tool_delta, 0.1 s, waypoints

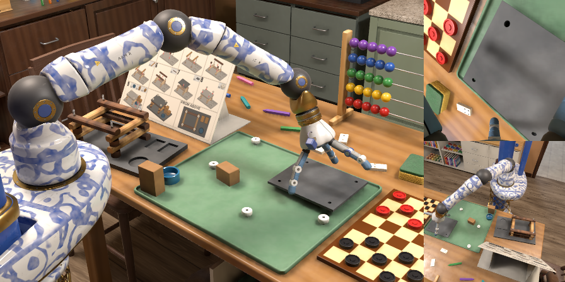R 267 782 1210, 35 88 -33, -64 48 60, 142, tips 0 -109 127, 94 55 129, -94 54 130. Base. Camera 840, -2 48 88, 100 4 0

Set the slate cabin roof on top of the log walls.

R500512522500500500500t500500500i501501499m498501498 B500500500
